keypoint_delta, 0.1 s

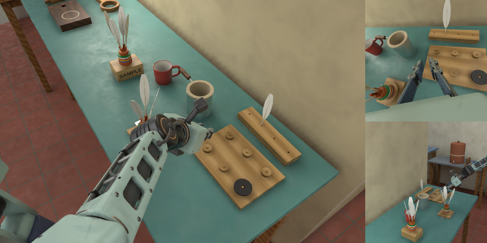R 57 584 475, 39 68 61, 84 0 -54, 21. Base. Camera 693, 0 75 66, 100 0 0

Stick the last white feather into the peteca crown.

R543506525515507486510505479 B500500500
